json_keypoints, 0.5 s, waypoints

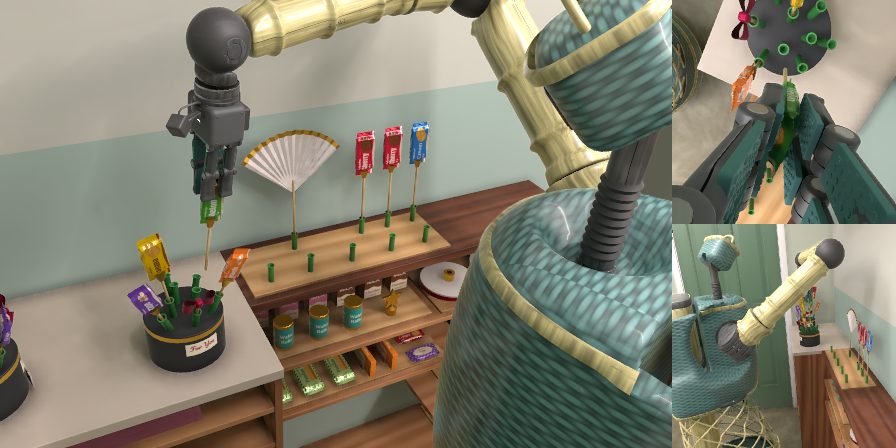R 593 145 319, 10 5 -99, 98 -18 9, 12. Camera -127 655 815, 56 -62 -54, -73 -68 4
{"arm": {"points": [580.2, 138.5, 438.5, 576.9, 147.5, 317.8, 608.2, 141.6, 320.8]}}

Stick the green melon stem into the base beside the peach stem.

{"arm": {"points": [578.1, 155.2, 422.3, 575.4, 165.9, 301.9, 604.1, 161.2, 304.4]}}
